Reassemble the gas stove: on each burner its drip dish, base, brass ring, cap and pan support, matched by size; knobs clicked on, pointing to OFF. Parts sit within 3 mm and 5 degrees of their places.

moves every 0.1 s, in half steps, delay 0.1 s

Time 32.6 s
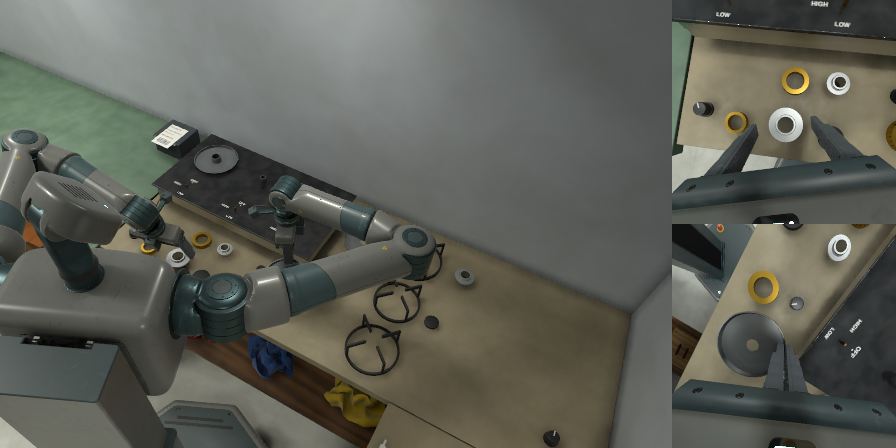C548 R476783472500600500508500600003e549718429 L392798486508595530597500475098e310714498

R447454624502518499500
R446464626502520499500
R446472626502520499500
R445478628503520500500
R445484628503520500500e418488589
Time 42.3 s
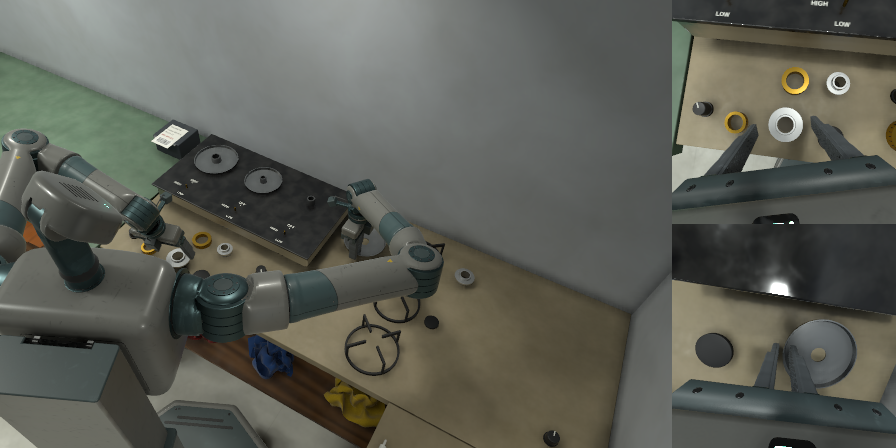C548 R527809495500600500550500587019e554722416 L392798486508595530597500475098e310714498

hold
hold
hold
R497498497500500500481
hold
hold
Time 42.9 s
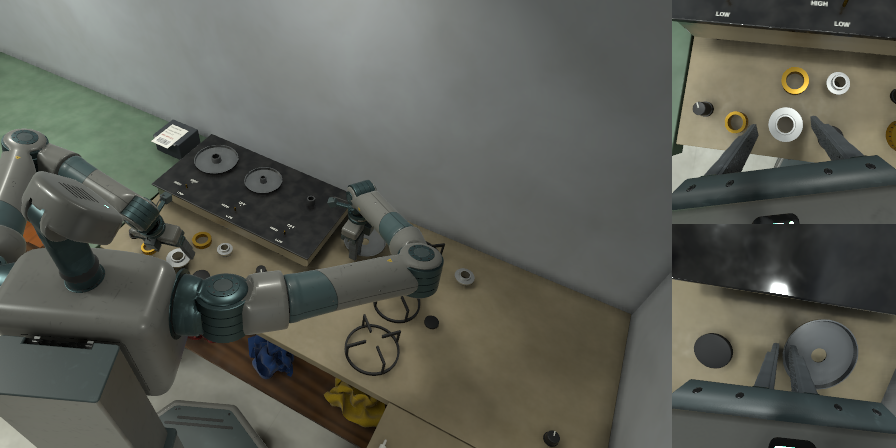C548 R527809495500600500550500587008e554722416 L392798486508595530597500475098e310714498

hold
hold
hold
R499476498 L502488499
R497452500 L508478501500502500500
R496416501 L532474507500508500500
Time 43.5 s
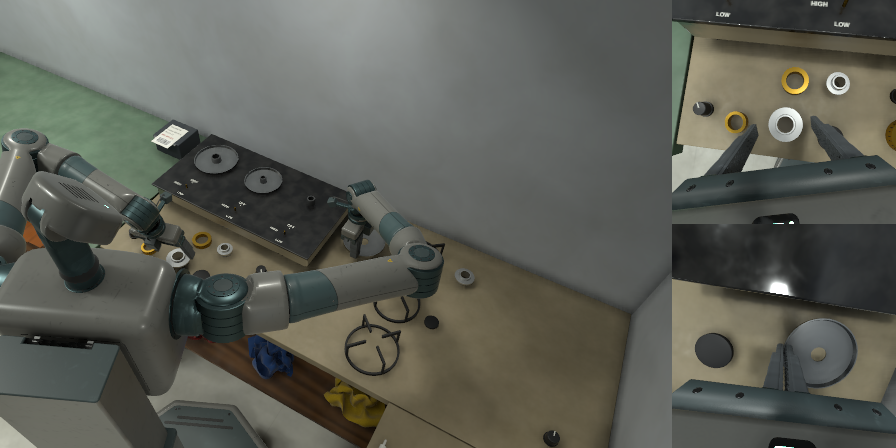C548 R527808495500600500550500587004e554722416 L392797486508595530597500475098e310714498

R493388504500498500500 L560482516500514500493
R486370511 L596490525500522500500
R475366520500496500500 L621496533500526500481
R458380537499492498500 L627502535500528500500
R442398553499490498500 L619510531500528500500
